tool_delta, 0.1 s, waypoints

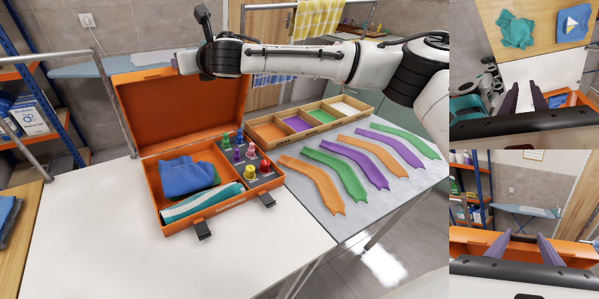R -106 186 619, -44 28 86, 89 0 45, 70. L -440 249 28, 18 96 23, -42 -14 89, 31. Base. Head -24 40. Camera 1360, 0 64 77, 100 0 0

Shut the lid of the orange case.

R497500488500500500496 L500499500500500500500 B500500500
